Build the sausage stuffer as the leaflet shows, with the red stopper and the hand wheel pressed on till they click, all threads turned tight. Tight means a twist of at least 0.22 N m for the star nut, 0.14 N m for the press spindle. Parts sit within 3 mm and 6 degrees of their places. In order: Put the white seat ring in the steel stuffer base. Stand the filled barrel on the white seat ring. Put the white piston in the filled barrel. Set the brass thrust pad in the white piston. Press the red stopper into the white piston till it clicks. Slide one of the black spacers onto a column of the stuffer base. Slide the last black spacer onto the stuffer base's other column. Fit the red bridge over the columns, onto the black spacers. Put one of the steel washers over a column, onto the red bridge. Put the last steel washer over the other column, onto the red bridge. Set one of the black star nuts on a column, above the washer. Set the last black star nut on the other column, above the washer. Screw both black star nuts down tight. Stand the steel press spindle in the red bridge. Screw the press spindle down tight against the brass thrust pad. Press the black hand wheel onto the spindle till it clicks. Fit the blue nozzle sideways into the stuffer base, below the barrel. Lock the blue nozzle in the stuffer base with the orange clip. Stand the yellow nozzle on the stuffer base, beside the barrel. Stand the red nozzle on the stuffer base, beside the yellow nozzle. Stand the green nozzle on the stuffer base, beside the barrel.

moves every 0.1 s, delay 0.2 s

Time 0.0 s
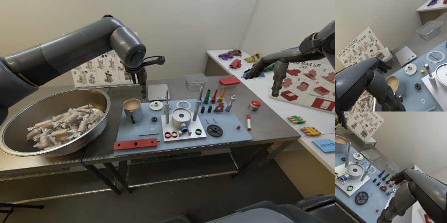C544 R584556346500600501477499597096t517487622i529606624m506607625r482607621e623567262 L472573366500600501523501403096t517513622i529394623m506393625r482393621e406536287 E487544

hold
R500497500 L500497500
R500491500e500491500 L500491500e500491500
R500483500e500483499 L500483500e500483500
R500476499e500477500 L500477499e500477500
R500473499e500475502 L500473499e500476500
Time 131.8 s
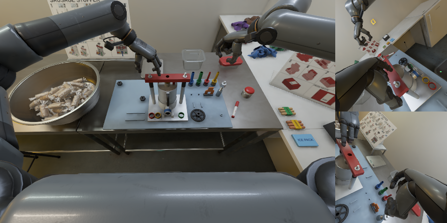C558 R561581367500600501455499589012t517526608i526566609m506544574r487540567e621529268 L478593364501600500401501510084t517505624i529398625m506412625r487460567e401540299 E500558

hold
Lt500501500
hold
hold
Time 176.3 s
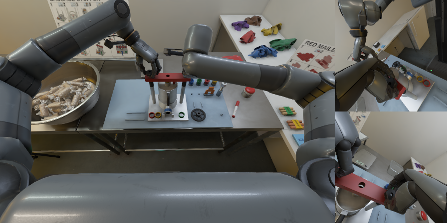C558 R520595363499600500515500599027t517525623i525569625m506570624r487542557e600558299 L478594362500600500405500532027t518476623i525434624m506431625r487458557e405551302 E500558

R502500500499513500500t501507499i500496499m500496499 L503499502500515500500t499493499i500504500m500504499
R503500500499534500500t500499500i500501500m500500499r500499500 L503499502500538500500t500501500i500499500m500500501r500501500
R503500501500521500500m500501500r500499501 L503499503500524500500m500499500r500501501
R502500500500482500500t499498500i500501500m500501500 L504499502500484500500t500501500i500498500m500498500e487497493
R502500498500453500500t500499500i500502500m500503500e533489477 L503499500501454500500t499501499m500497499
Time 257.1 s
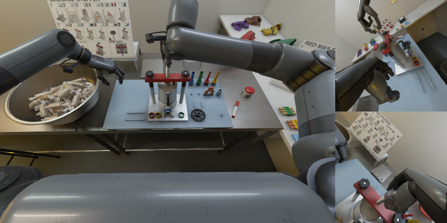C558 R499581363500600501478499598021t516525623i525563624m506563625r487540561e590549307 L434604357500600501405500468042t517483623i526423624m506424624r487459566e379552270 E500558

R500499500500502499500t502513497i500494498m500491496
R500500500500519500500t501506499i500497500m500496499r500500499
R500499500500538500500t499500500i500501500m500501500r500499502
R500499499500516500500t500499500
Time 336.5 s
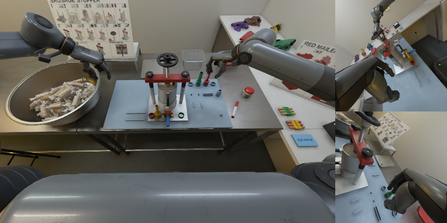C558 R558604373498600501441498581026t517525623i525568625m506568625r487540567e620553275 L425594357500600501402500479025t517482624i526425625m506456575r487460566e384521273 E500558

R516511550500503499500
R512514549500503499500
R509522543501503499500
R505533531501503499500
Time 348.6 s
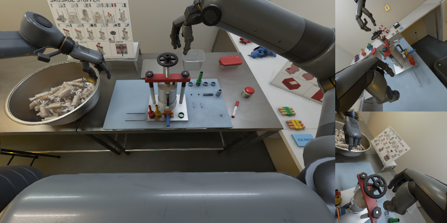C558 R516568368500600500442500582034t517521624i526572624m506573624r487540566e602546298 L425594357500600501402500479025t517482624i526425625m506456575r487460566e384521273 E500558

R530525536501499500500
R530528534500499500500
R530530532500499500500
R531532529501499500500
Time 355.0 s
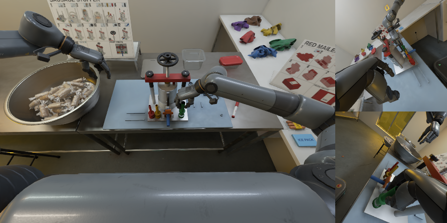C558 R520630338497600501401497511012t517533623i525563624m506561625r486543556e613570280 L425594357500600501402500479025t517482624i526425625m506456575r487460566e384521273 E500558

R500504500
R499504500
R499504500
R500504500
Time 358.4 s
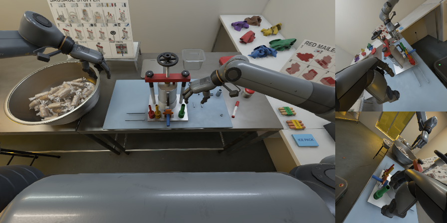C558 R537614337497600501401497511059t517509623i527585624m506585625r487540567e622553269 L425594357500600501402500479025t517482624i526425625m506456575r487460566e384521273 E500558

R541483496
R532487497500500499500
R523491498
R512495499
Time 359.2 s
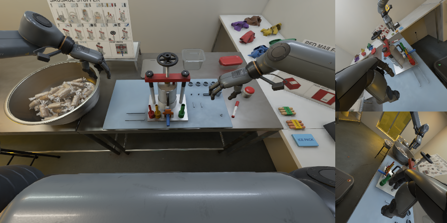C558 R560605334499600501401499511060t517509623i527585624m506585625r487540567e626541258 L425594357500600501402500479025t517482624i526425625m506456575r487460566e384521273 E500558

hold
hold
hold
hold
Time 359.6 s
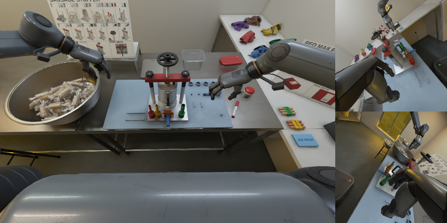C558 R560605334499600501401499511060t517509623i527585624m506585625r487540567e626541258 L425594357500600501402500479025t517482624i526425625m506456575r487460566e384521273 E500558

hold
hold
hold
hold
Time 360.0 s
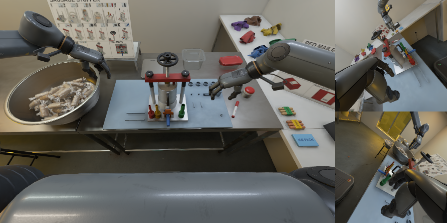C558 R560605334499600501401499511060t517509623i527585624m506585625r487540567e626541258 L425594357500600501402500479025t517482624i526425625m506456575r487460566e384521273 E500558

done
